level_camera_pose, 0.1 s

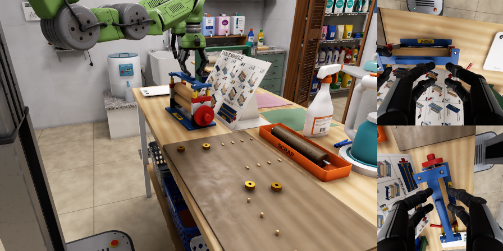R 16 216 1022, 0 100 2, -98 0 -19, 26, tips 19 -21 146, 18 21 147, -18 23 146, -18 -22 146. L -36 176 1169, 1 100 0, -41 1 91, 19, tips 18 18 146, 18 -18 147, -18 -18 147, -18 18 147. Base. Camera 443, -1 40 91, 100 1 0
R504554506500600502402500481026t500500500i500500500m500500500r500500500 L491544542501600500459501591019t500500500i500500500m500500500r500500500 B500500500

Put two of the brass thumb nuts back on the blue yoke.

R508554492500600501400500496020t500502500i500498500m500497500r500503500 L493546532501600499460501592020
